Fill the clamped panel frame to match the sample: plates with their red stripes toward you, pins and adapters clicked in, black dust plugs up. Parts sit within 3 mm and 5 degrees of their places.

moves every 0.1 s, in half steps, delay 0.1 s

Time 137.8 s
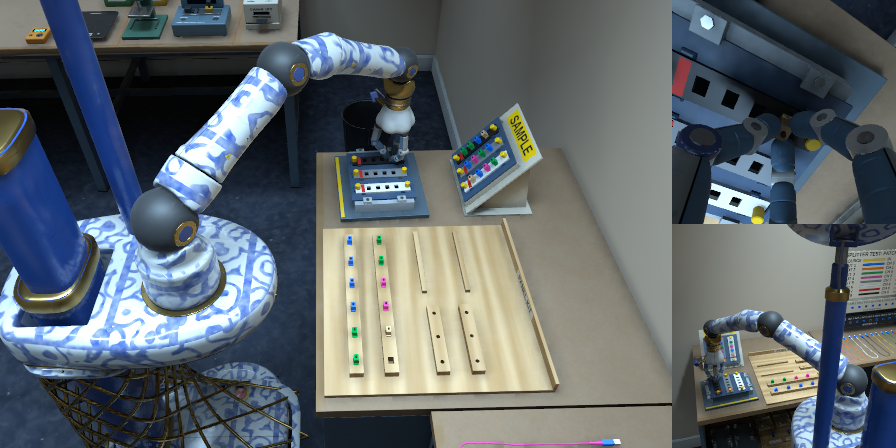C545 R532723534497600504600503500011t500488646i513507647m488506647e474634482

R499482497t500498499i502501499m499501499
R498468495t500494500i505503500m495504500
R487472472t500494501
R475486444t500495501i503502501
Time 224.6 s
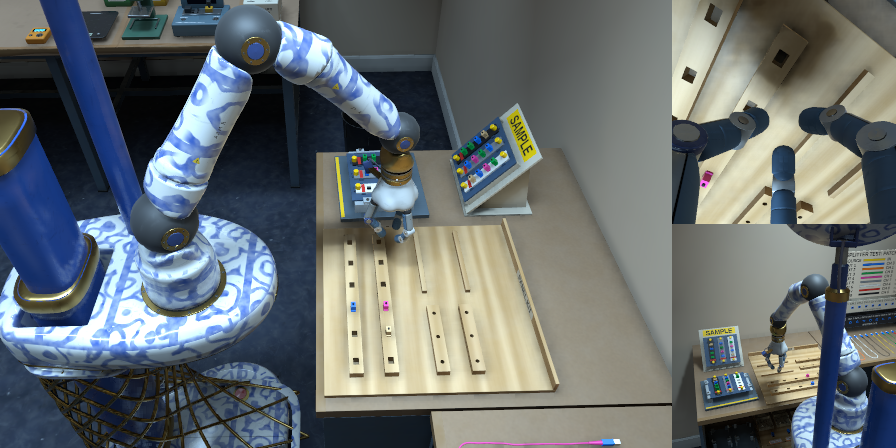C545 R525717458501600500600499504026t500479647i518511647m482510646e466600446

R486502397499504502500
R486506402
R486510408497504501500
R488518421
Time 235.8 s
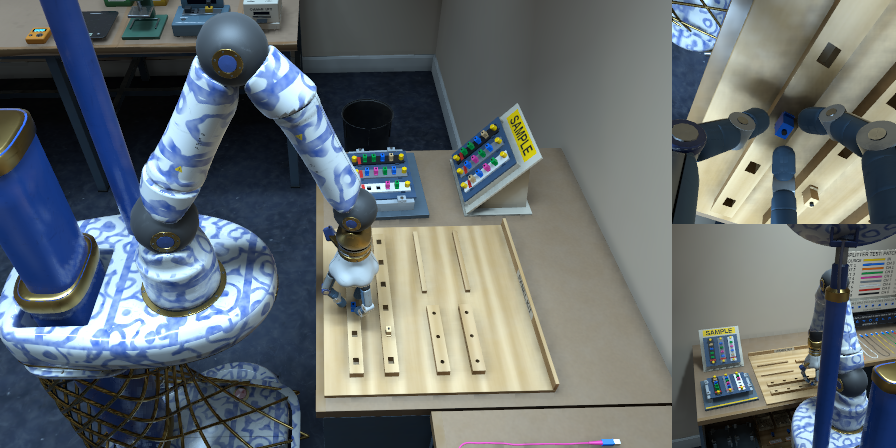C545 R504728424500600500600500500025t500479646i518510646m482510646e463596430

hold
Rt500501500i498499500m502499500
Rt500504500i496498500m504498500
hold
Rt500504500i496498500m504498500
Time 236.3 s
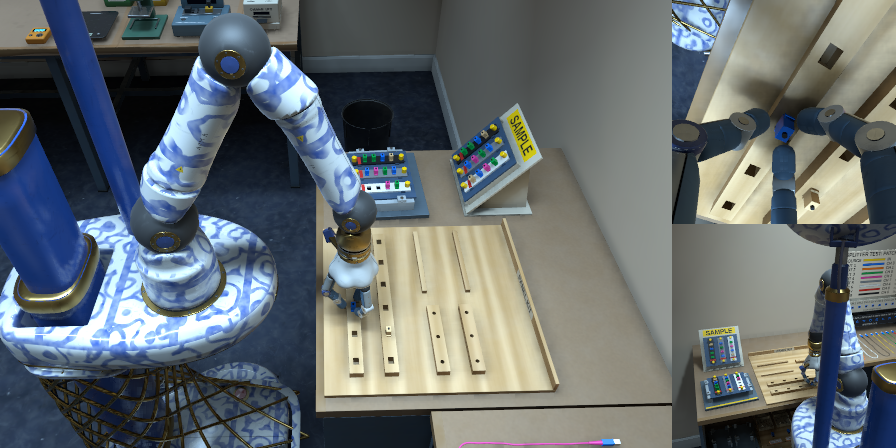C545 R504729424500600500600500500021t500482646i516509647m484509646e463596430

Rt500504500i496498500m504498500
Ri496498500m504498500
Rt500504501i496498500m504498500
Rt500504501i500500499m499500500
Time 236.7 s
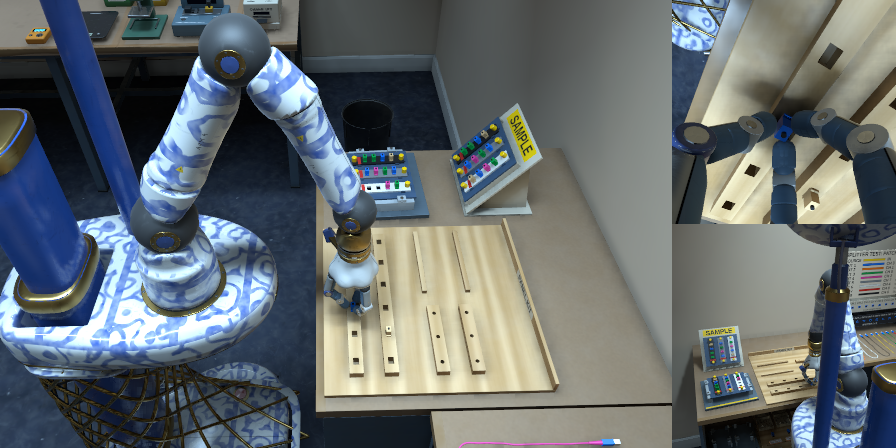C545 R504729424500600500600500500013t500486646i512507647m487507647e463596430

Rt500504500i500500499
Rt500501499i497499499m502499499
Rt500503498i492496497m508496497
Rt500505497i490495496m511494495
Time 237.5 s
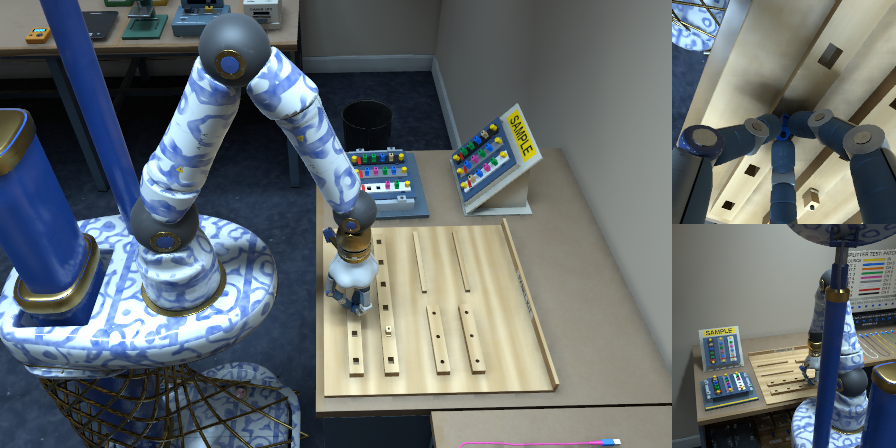C545 R504729424500600500600500500009t500489646i512506647m488506647e463596430

R500482500i492497496
R501462503
R501446515
R506438532498500499500
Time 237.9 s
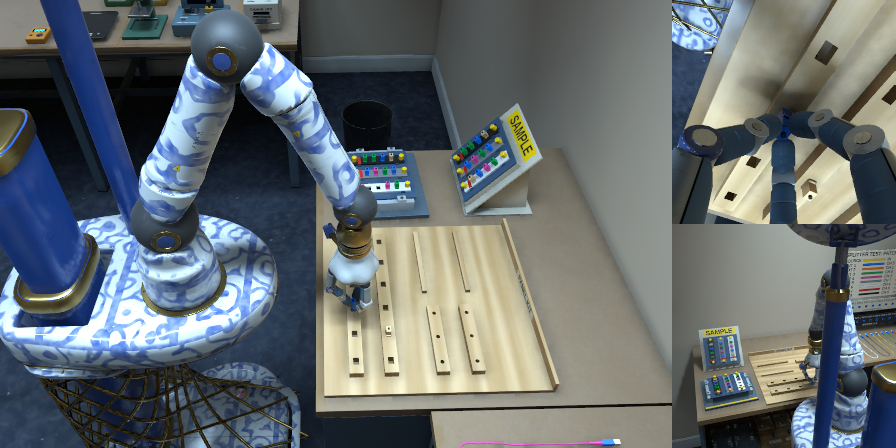C545 R504723424500600500600500500009t500489646i511506647m488507647e456593430

R514448562498498499500
R520464588500498500500
R521480601e500504536
R522492605e511508542
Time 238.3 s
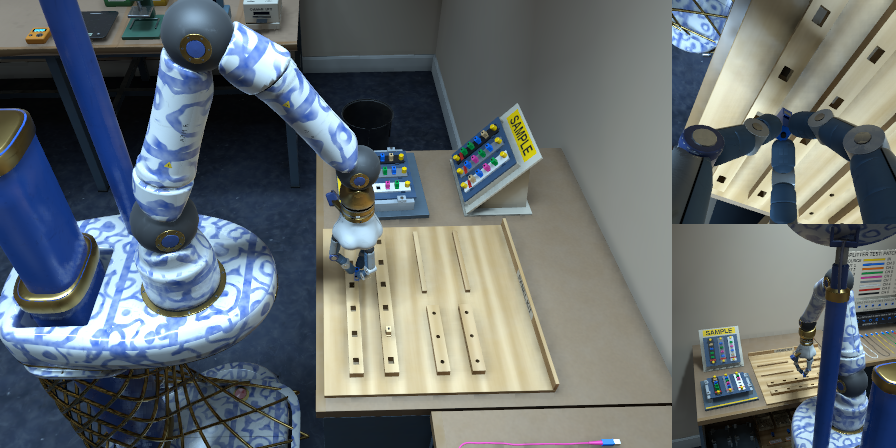C545 R507713437501600499600499501009t500489646i511506647m488507647e451591433

R522498605501498498500e517512542
R523500604e517514542
R522500605503498499500
R522500605
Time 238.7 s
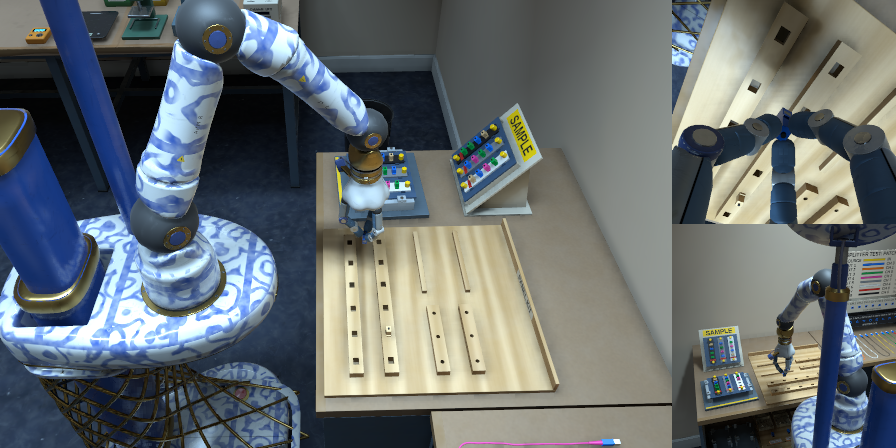C545 R512712460501600499600499502009t500489646i511506647m488507647e454594443

R522500605
R523500604501498496500
R521502601
R519502596
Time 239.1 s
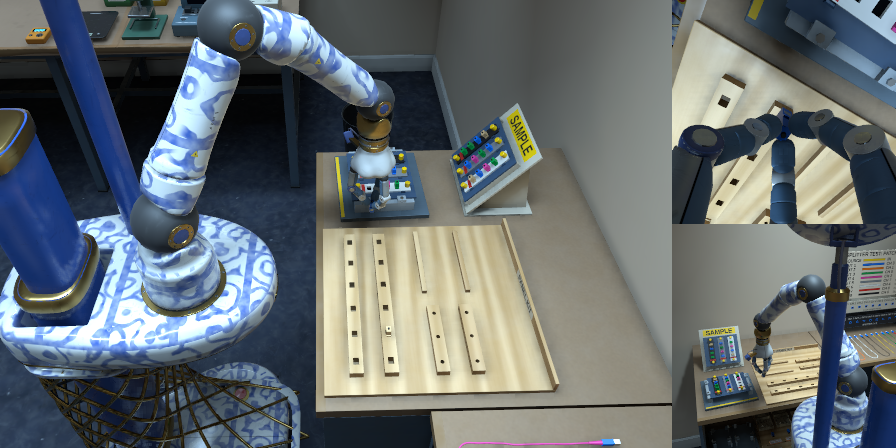C545 R517712483502600499600498503009t500489646i511506647m488507647e459599454

R518504585
R517506572503498499500
R512514555
R508520537
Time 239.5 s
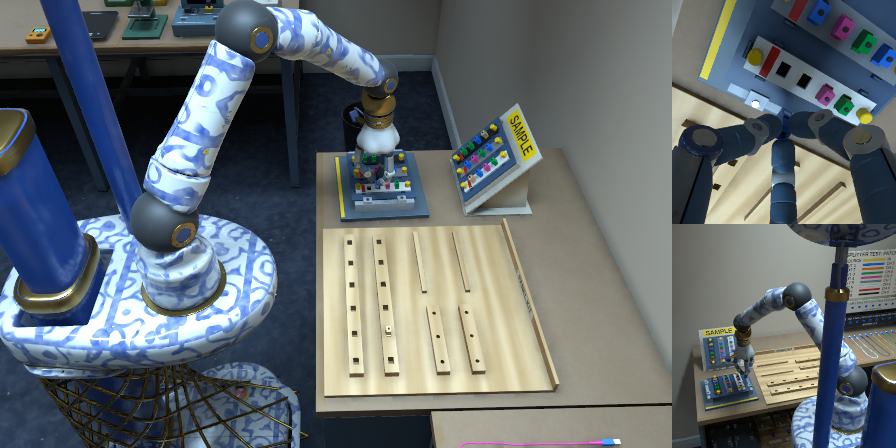C545 R521714504502600499600498504009t500489646i511506647m488507647e464608465

R504522518
R501520504501500498500t500504498m510497496
R500510500
hold
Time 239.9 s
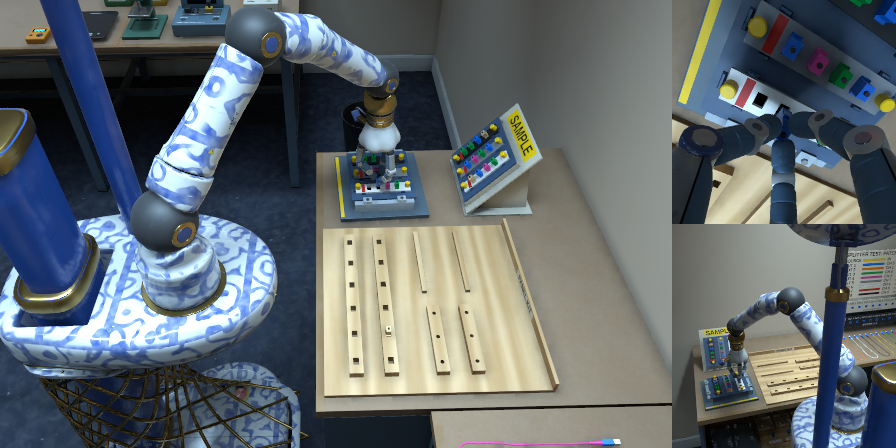C545 R522718508503600499600497504009t500489646i511506647m488507647e465611468

R501500498
hold
hold
R501500498499494502500
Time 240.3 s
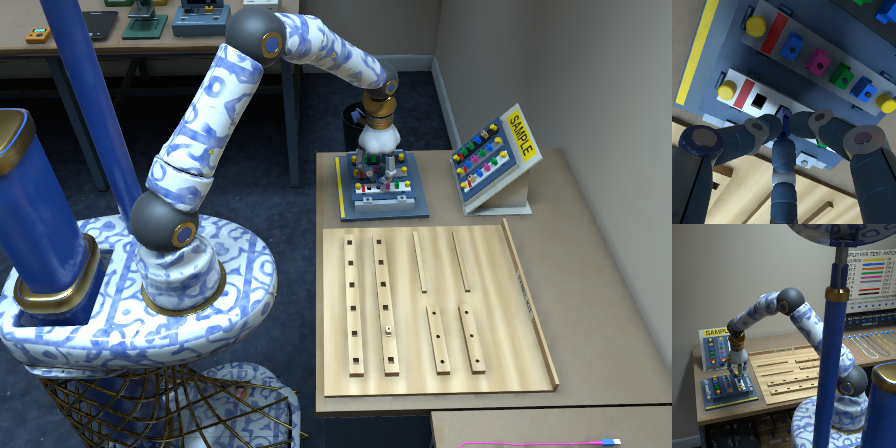C545 R522718507503600500600497504009t500489646i511506647m488507647e465610468

R501502498499490502500
R501502498499494502500
R500502500i491498496
R500504500
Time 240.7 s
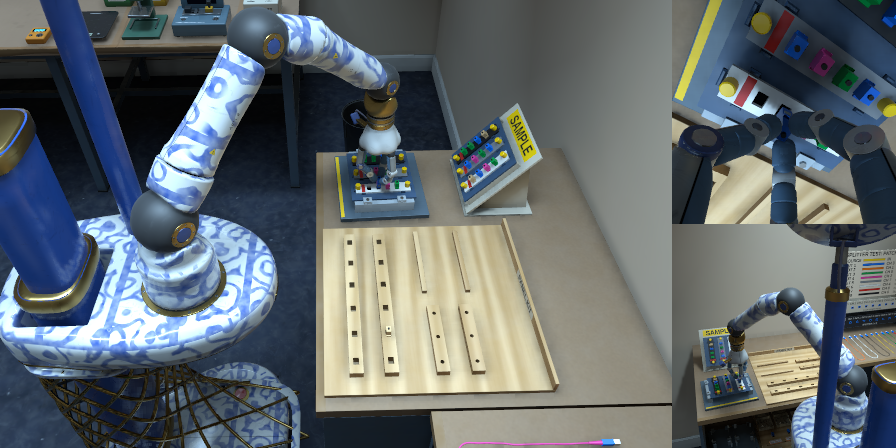C545 R522719507502600499600498508009t500489646i511506647m488507647e466611467

R500504500
R500504500
R500504500
hold
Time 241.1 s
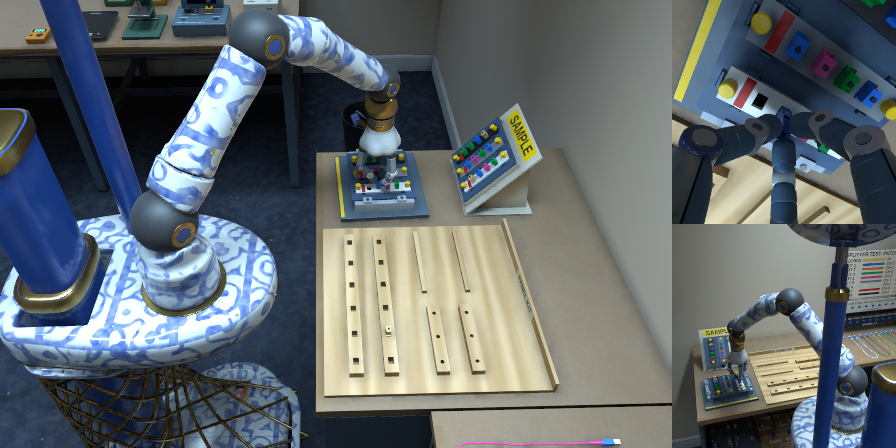C545 R522720507502600499600498508009t500489646i511507647m488507647e467612468

hold
R500500500
hold
Rt500505497i490496495m512495493
R500504500t500510495i485493492m518492490
R500508500t500512494i481491489m521491487
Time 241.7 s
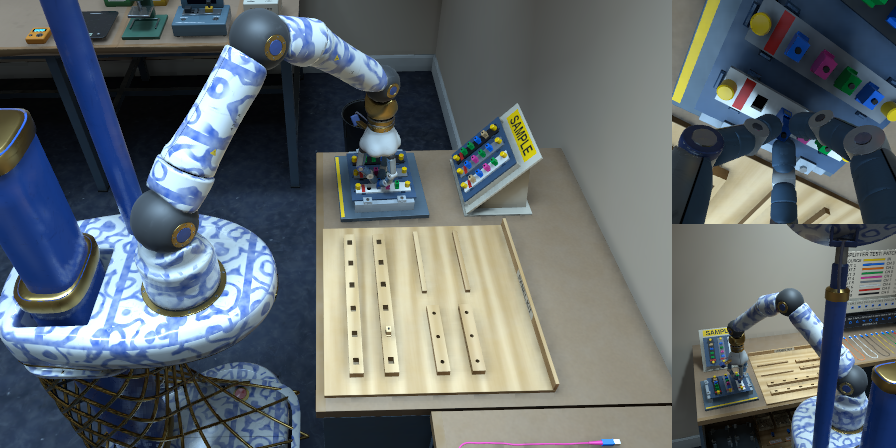C545 R522720507502600499600498508009t500489646i511506647m488507647e467612468

R500510500
R498510499
R500512500
R500514500
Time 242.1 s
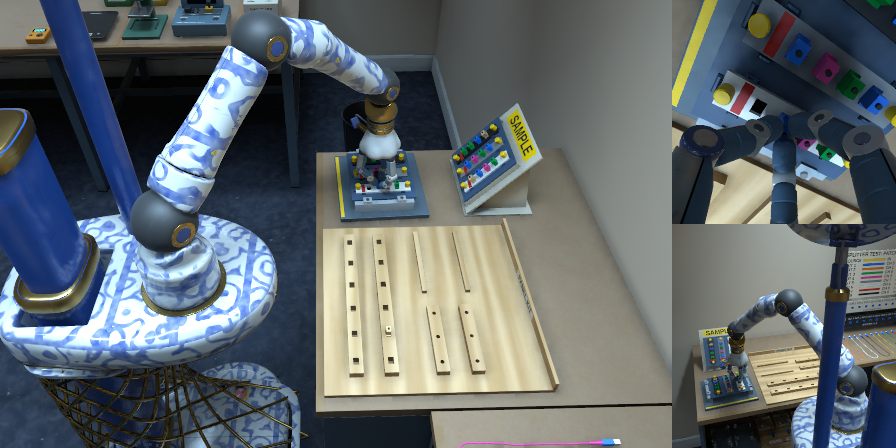C545 R522723507502600499600498508008t500490646i511506646m488507647e467613468

R500514500
R500516500
R500516500
hold
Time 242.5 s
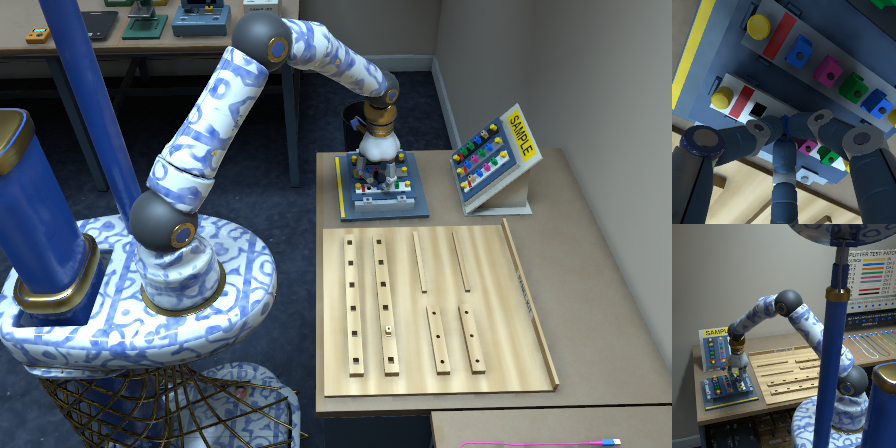C545 R522723507502600499600498508007t500491645i511506646m489507646e468613469

Rt500512494i482490489m518489489
hold
R500512500
R500502500t500511494i483491490m517491490
R500494500
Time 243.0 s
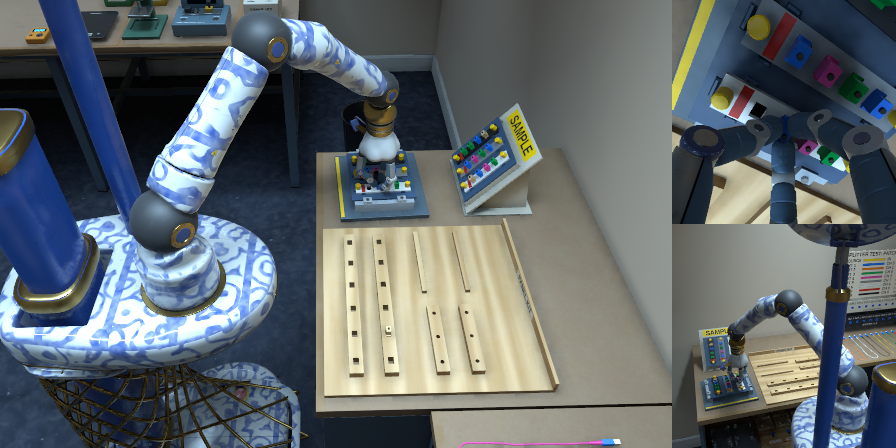C545 R522723507502600499600498508007t500490645i511505646m488506646e468613469

R500494500t500510495i484492491m516491491
Ri485492491
Rm515492491
Rt500510495i486493492
Rt500507496i489495494m511494494
R501498498t500503499i496498498m504498498
Rt500499500i501500500m499500500
Rt500499500i501501500m499501500
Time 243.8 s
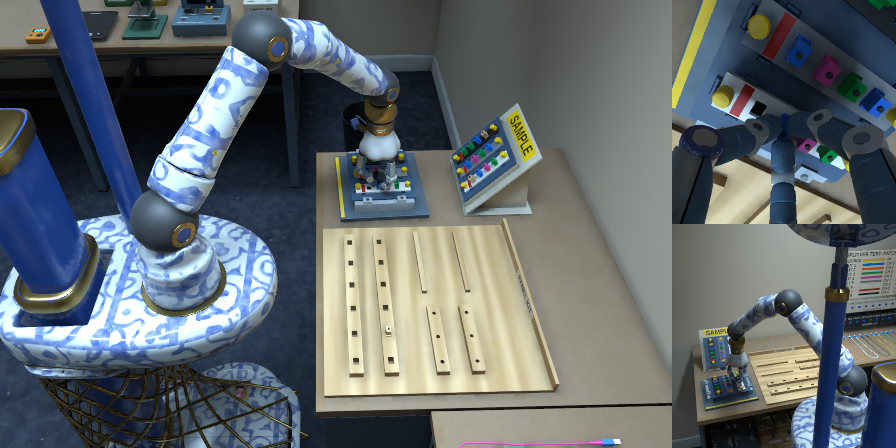C545 R522723507502600499600498508010t500489647i511506647m487506647e467613468

R500496500t500498500i501501500m499501500
R500482500t500498499i501501499m498501499
R499468491t500494500i504503500m496503500
R498474463t500493500i505504500m496503500
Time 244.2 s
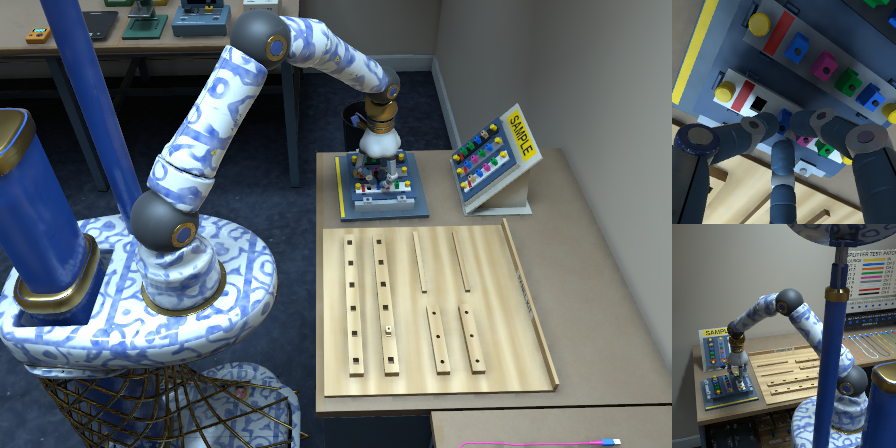C545 R522719507502600499600498508016t500485646i514507646m485508646e466611467

R498486434
R500492411500502500500t500497500
R500496400499504502500
R499498396
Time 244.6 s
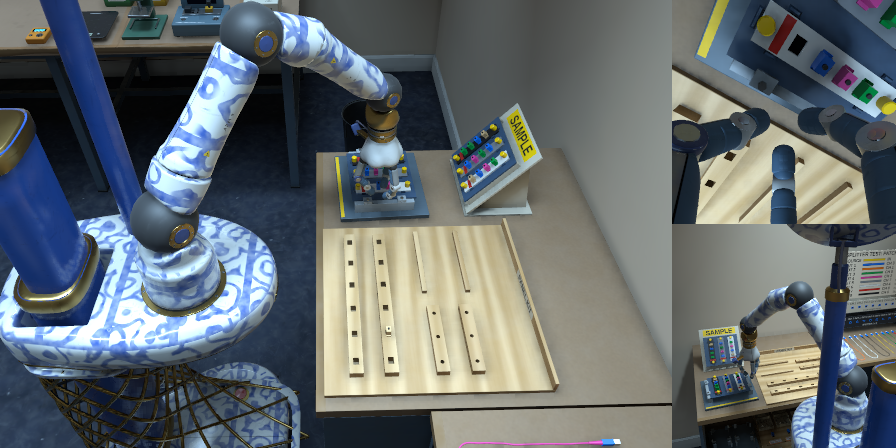C545 R522717491502600500600498507025t500480646i518510647m482510647e465606460

R498500393499502502500
R498500391499504502500
R498498391
R500500394e494486464
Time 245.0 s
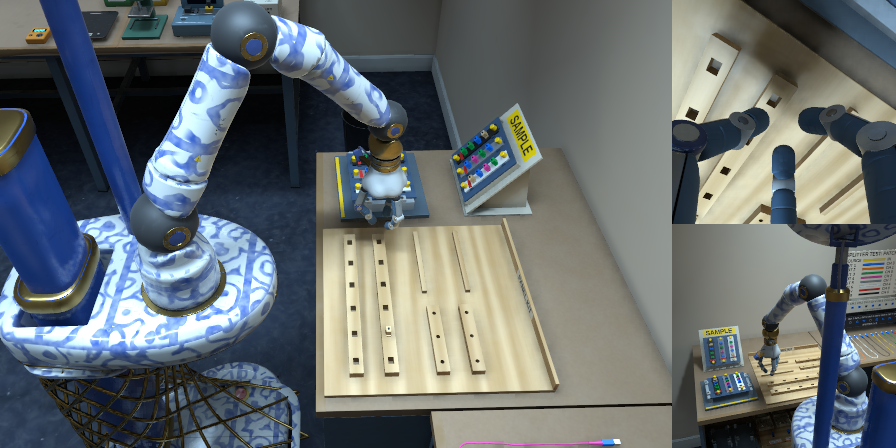C545 R521717468501600500600499505025t500479646i518510647m482510647e464600449

R500500394499502502500
R500498394499504502500
R498500391498504499500
R498500393498504499500
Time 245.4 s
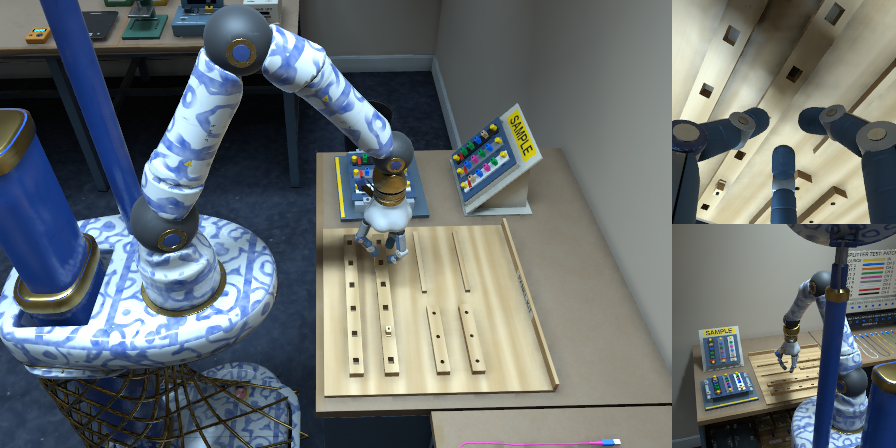C545 R521717444501600500600499503025t500479646i518510647m482510647e463597440

R497500395
R498504397499502502500
R498510404
R499518419497502501500
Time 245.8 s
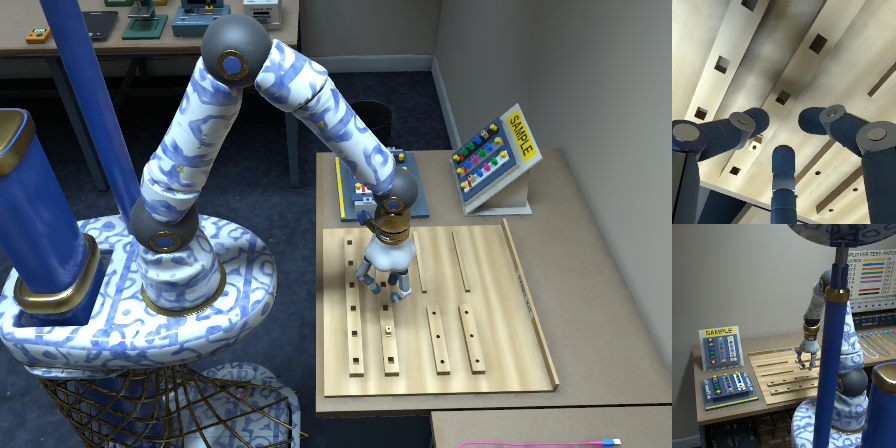C545 R520718419500600501600500501025t500479646i518510647m482510647e465597429

R499528436
R501536460500502500500
R500540481500502500500
R499534496
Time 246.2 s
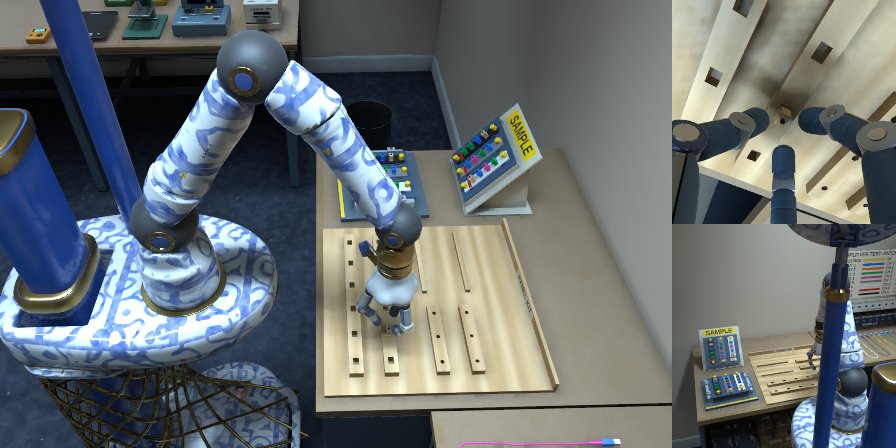C545 R521725409500600500600500500025t500479646i518510647m482510647e471600424

R500522500
R500510500
hold
hold
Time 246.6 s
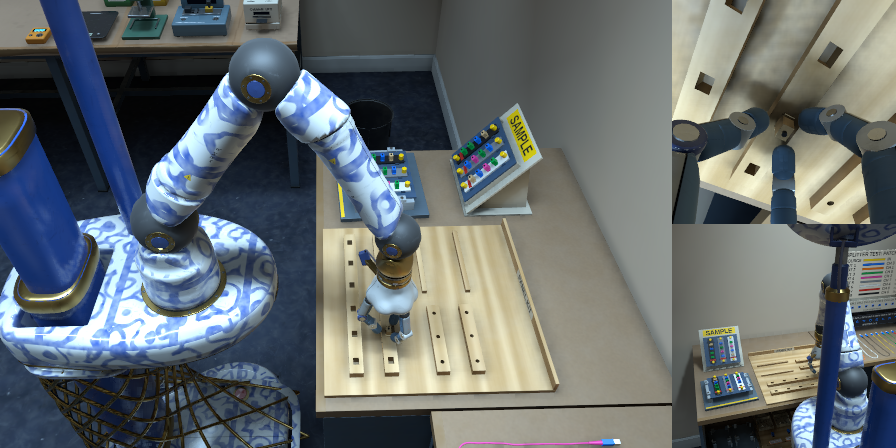C545 R520729409500600500600500500025t500479646i518510647m482510647e473602424

hold
R500500500t500505500i496497500m505497500
hold
Rt500505500i496497500m505497500
Rt500505500i495498500m505497500
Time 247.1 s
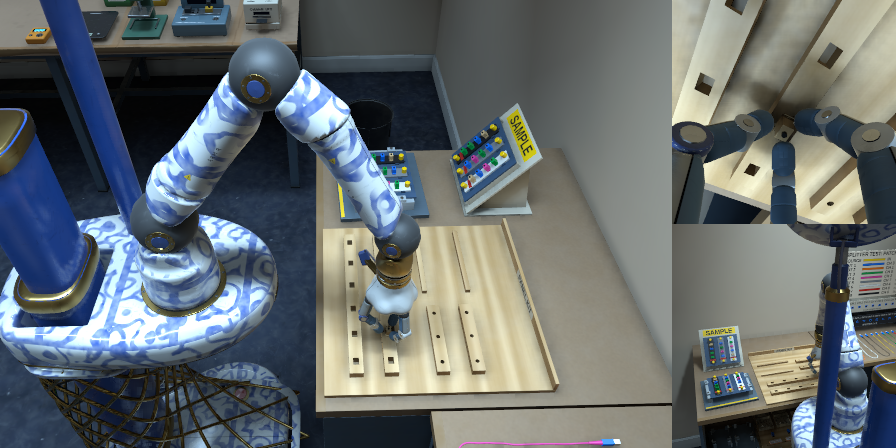C545 R520729409500600500600500500016t500484646i514508647m486508647e473602424

Rt500505500i495498500m505497500
Rt500505500i497499500m503499500
Rt500505500i500500499m501500499
Rt500502499i495497497m506497497
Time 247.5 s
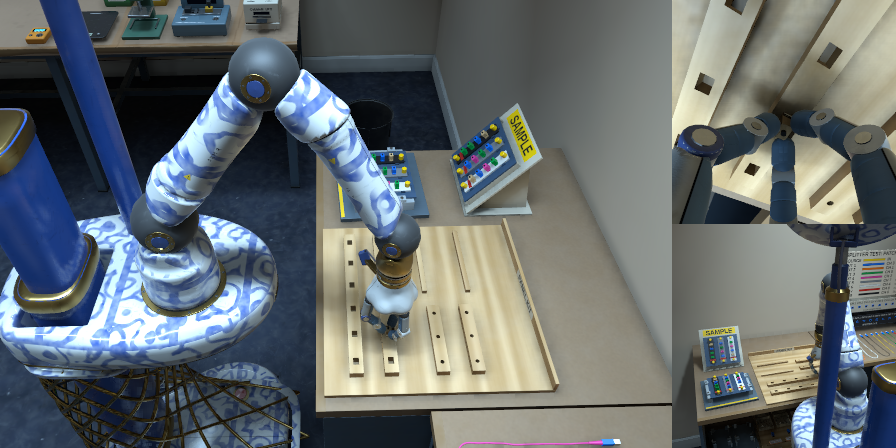C545 R520728409500600500600500500011t500489647i513507648m488507648e473602424

Rt500504497i490495495m511494494
Rm510494495
Rt500505497
hold
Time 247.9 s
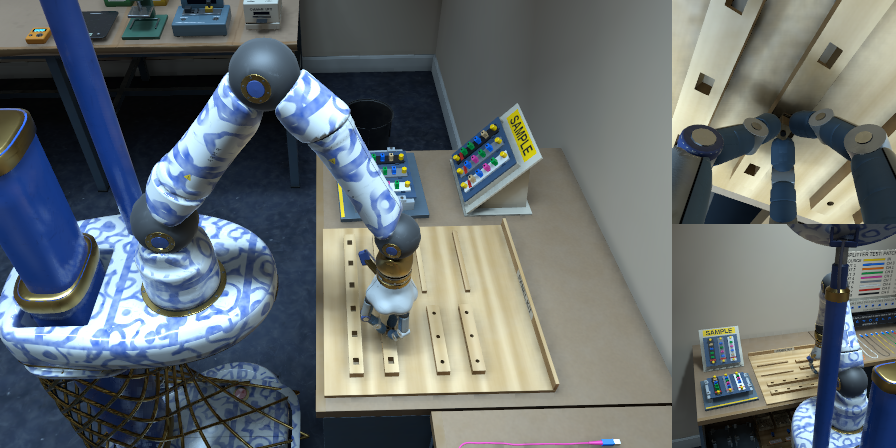C545 R521729409500600500600500500009t500488646i512506647m489506647e473602424

hold
R500482500m509496496
R499462504
R498446516
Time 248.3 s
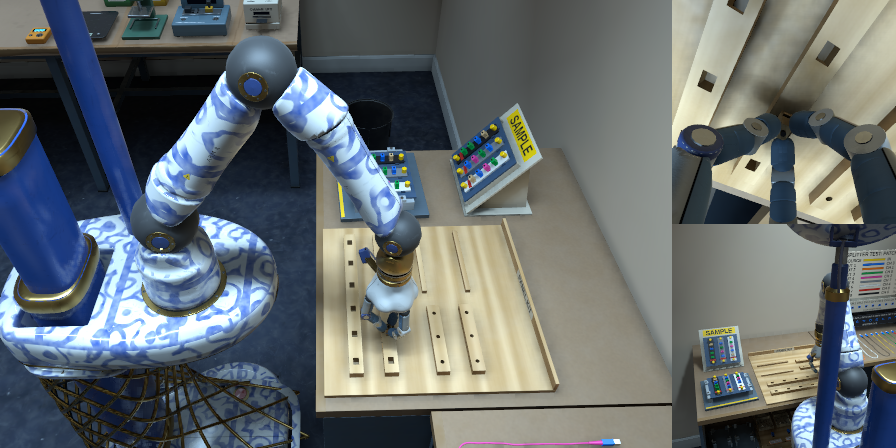C545 R520725409500600500600500500009t500489646i512506647m489506647e470600425

R499440533
R497446563500498500500
R496460588
R495480602
